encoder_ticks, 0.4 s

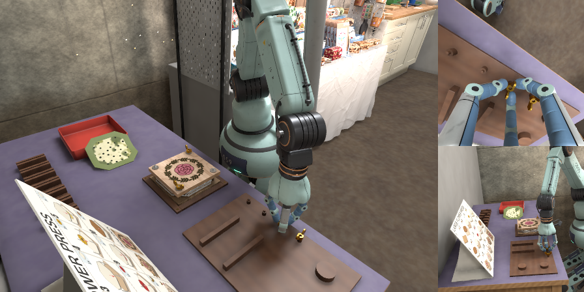R joints -57 23 107 -14 44 -27, 247 395 29, 1 1 -100, -6 100 1, 16, tips 0 -15 146, 14 8 147, -15 9 147. Torso joints 149. Base. Camera 690 650 560, -56 -62 -54, -75 66 1
1404,2309,3261,1888,2553,1735,16,0,-15,146,14,8,147,-15,9,147,149,0,0,2048

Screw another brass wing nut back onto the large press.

1404,2311,3256,1890,2561,1733,11,0,-15,147,13,7,147,-8,5,147,149,0,0,2048
